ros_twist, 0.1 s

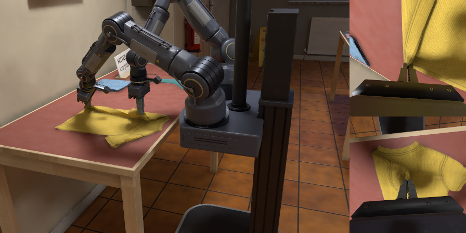R 372 30 858, 0 0 -100, 1 100 0, 3. L 672 -31 836, 37 -41 -83, 0 90 -44, 4. Base. Camera -196 1183 1364, 31 -87 -38, -94 -33 -2

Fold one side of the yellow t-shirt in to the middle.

right_twist: {linear: {x: 0.001, y: 0.043, z: -0.067}, angular: {x: 0.00, y: 0.00, z: 0.00}}
right_gripper: {position: 0.005}
left_twist: {linear: {x: 0.000, y: 0.016, z: -0.017}, angular: {x: -0.15, y: -0.04, z: 0.00}}
left_gripper: {position: 0.005}
cmd_vel: {linear: {x: 0.000, y: 0.000}, angular: {z: 0.00}}
